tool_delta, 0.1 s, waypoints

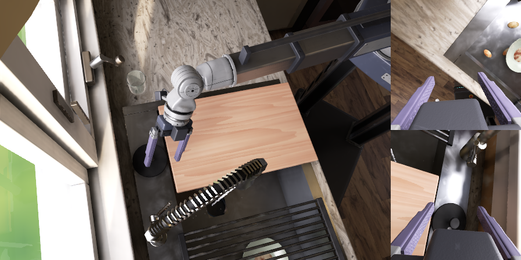R -20 787 208, -22 82 -53, -87 -41 -28, 79. L 566 831 -246, 0 100 0, -86 0 52, 80. Camera 887, 8 93 35, 100 -9 0

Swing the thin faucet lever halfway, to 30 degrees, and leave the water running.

done
